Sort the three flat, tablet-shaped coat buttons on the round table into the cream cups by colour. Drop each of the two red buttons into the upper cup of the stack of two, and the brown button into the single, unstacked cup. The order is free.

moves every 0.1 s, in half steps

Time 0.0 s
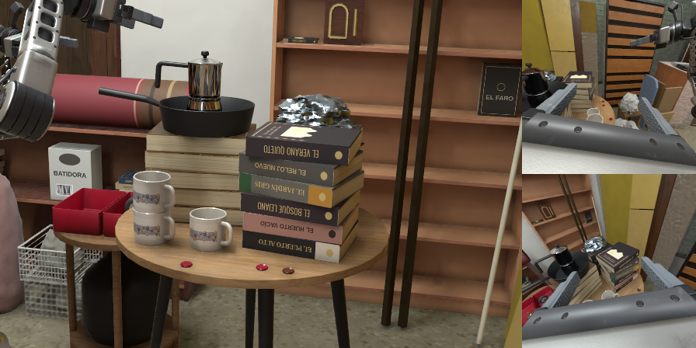C515 R440521620576529558562492422110e402553535 L378541678591507459459517411110e312595741

R500500500500500500460
R510514501500500502460
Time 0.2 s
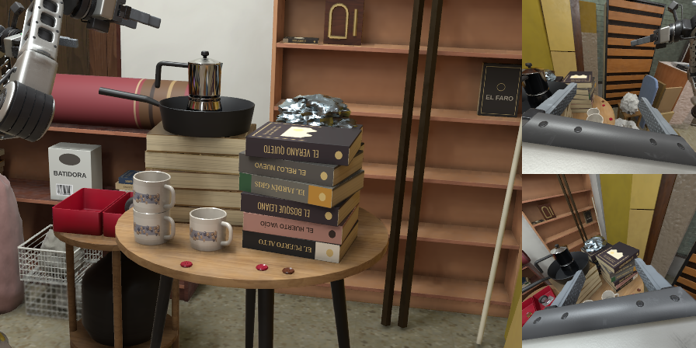C515 R440521620576529558562492422090e402553535 L378541678591507459459517411110e312595741

R524538502498502504460
R540564503495504508500
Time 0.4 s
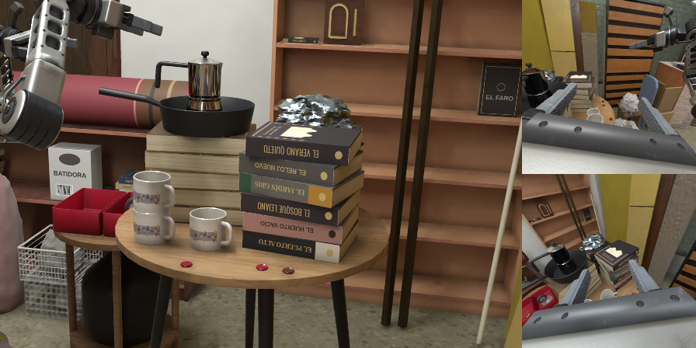C515 R444526620576531557561493421053e405557536 L378541678591507459459517411110e312595741

R552582504493504512500
R558592504493506516500
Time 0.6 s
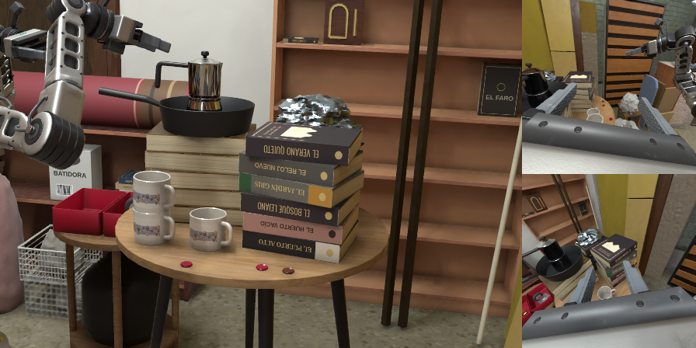C515 R448533620576535555561493421050e412567541 L378541678591507459459517411110e312595741

R558594504493506516500
R558594504491508515500
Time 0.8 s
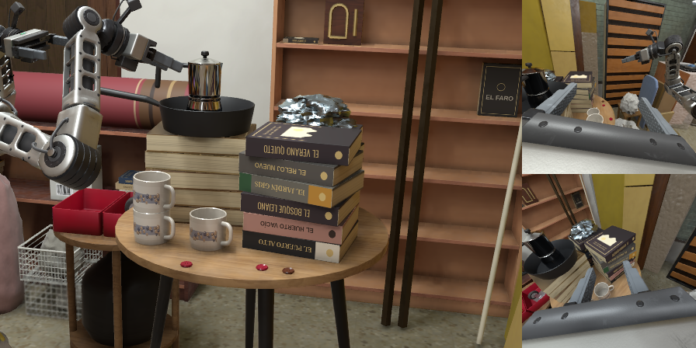C515 R456546621574542552559495420050e417578548 L378541678591507459459517411110e312595741

R558594504491508515500
R558594504493506516500
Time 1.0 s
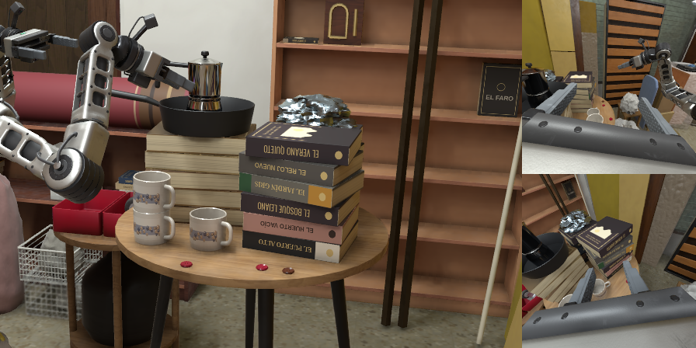C515 R462556621573548549557496418050e417585551 L378541678591507459459517411110e312595741

R558594502493506516500
R558594502491506515500
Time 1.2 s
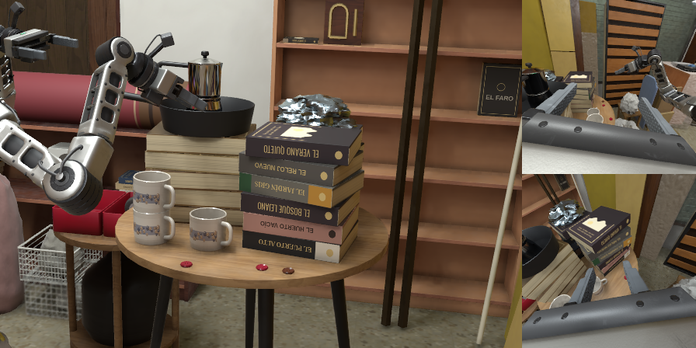C515 R469566622571554546556497417050e416591552 L378541678591507459459517411110e312595741

R558592504493506516500
R558592504493506514500
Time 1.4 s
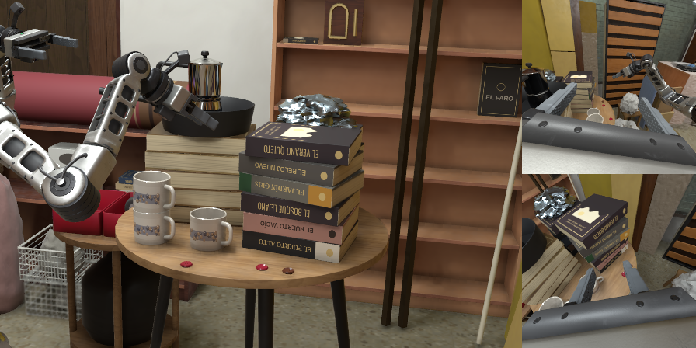C515 R475576622568559543554498416050e415595553 L378541678591507459459517411110e312595741

R556592504493506512500
R556592504493506512500
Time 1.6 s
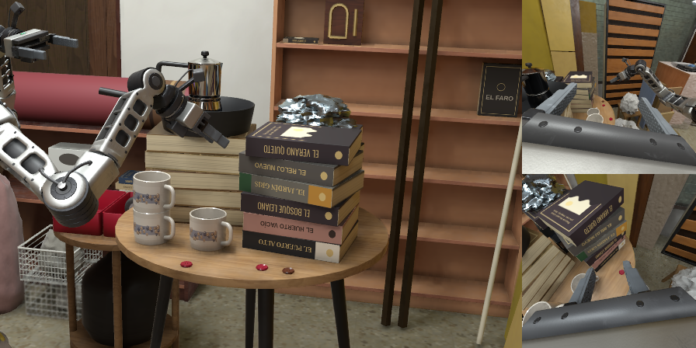C515 R479584622567562541553498415050e415597554 L378541678591507459459517411110e312595741

R558592504495504512500
R558592504495504512500
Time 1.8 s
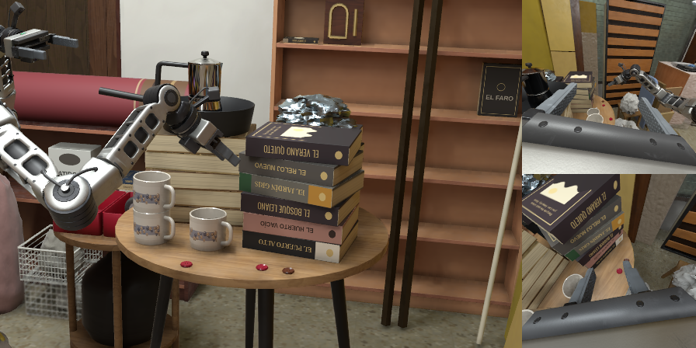C515 R487597623564567538551499414050e414599555 L378541678591507459459517411110e312595741

R556590504495504510500
R556590506495504508500
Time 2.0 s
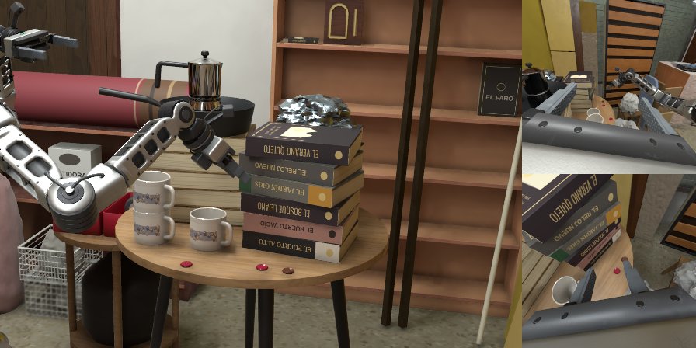C515 R493607623562570535550499414050e415601557 L378541678591507459459517411110e312595741

R558590506495504508500
R558590504495504508500
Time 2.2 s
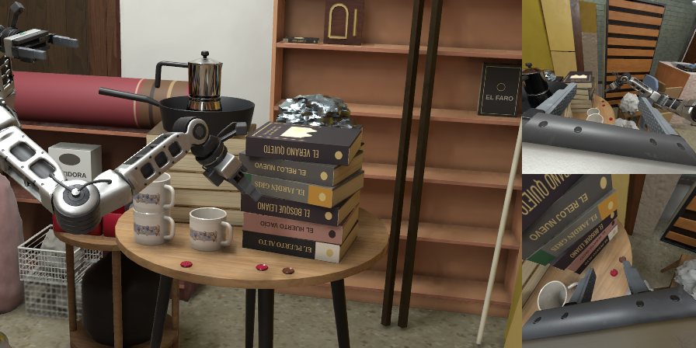C515 R500617624560573533549499413050e416604561 L378541678591507459459517411110e312595741

R556590504497504508500
R556590504497504508500
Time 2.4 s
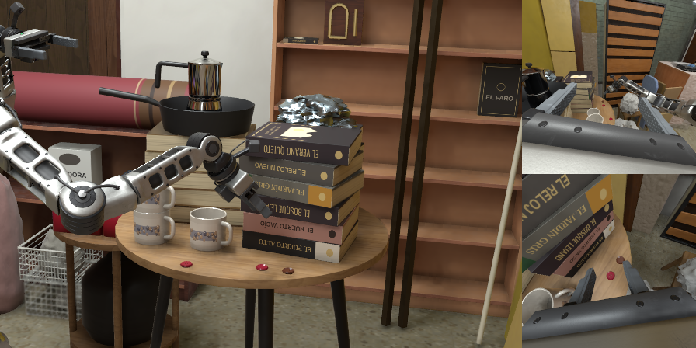C515 R506627624558575532548500412050e417605565 L378541678591507459459517411110e312595741

R558590506498502506500
R558588506498502506500
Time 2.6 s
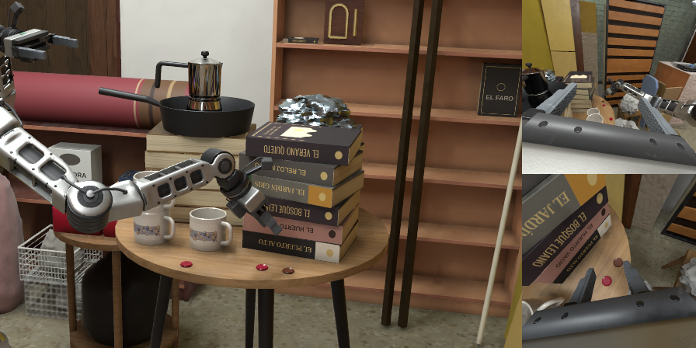C515 R512637625556577530547500412050e418607571 L378541678591507459459517411110e312595741

R558588504498504506500
R550576505
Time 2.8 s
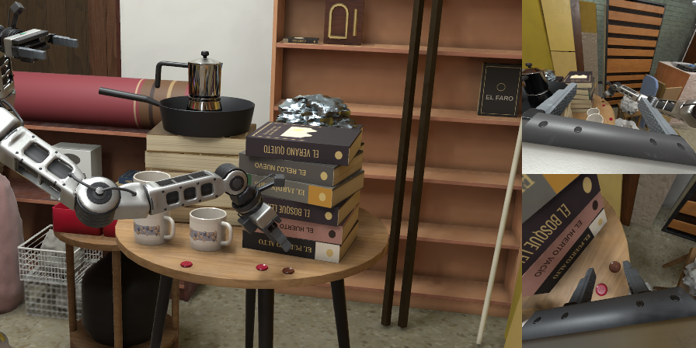C515 R518647625555579529546500411050e421607579 L378541678591507459459517411110e312595741

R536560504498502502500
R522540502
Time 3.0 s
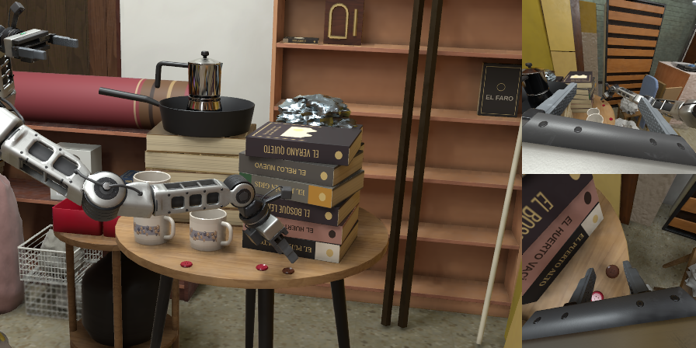C515 R521653625554579528546500411050e423606585 L378541678591507459459517411110e312595741

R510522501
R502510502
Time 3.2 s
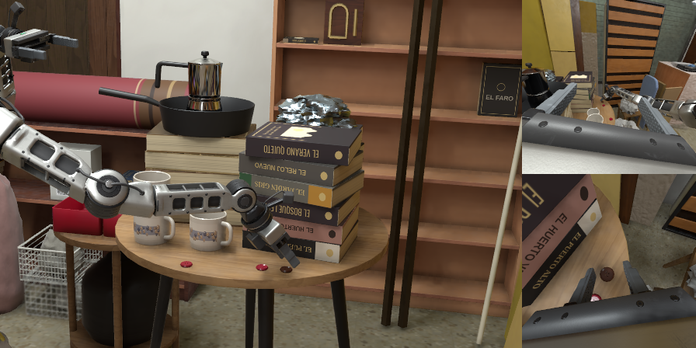C515 R521655625554579528546500411050e423605588 L378541678591507459459517411110e312595741

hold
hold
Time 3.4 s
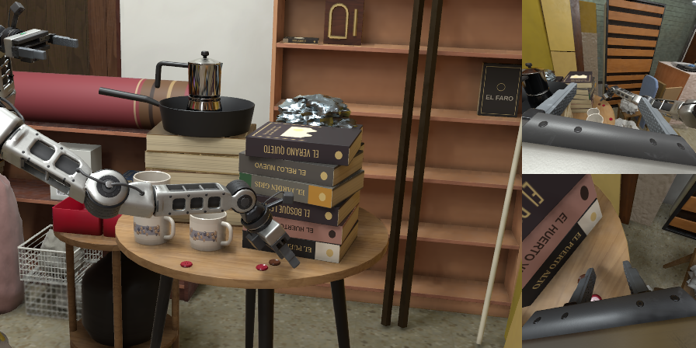C515 R521655626555579528546500411050e423605588 L378541678591507459459517411110e312595741

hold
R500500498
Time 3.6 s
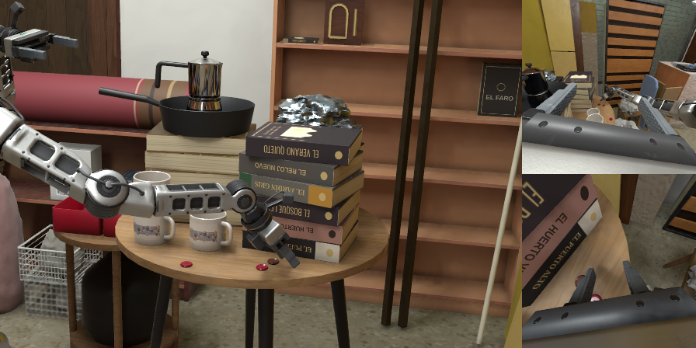C515 R521655626555579528546500411050e423605588 L378541678591507459459517411110e312595741

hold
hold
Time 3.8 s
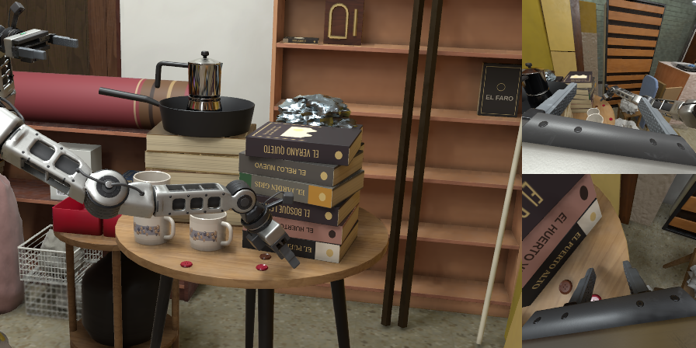C515 R521655626555579528546500411050e423605588 L378541678591507459459517411110e312595741

R500500502500498500500
R495498508500492500500
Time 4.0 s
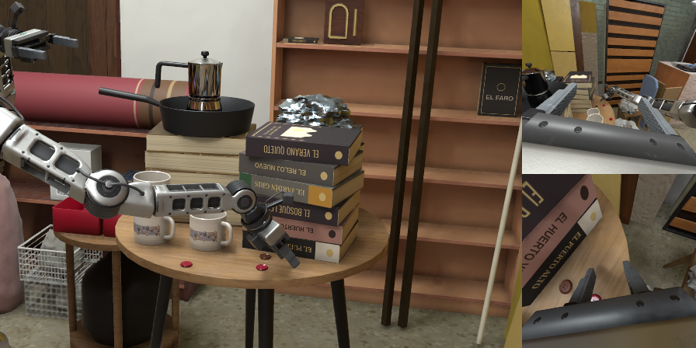C515 R521655626554579529547500412050e423605588 L378541678591507459459517411110e312595741

R491496515500484500500
R491498515502476500500
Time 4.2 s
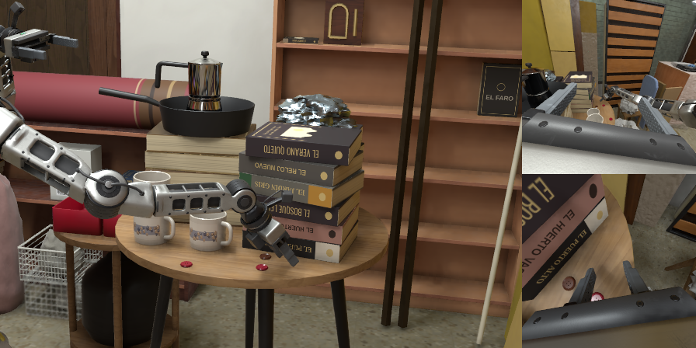C515 R520654628552579532553500415050e423605588 L378541678591507459459517411110e312595741

R491498515502472498500
R489498517500468498500
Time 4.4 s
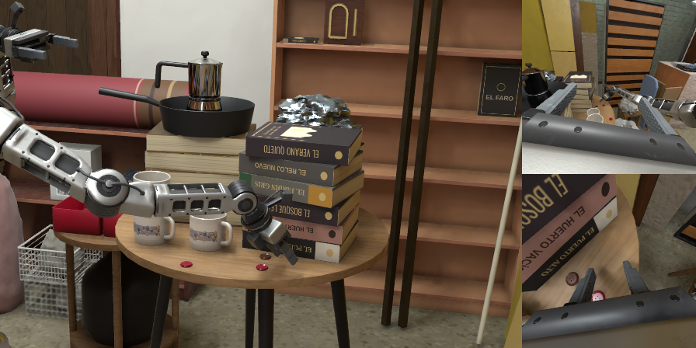C515 R519654629549578539562500422050e423605588 L378541678591507459459517411110e312595741

R484496523500468500500
R478494535502468500500
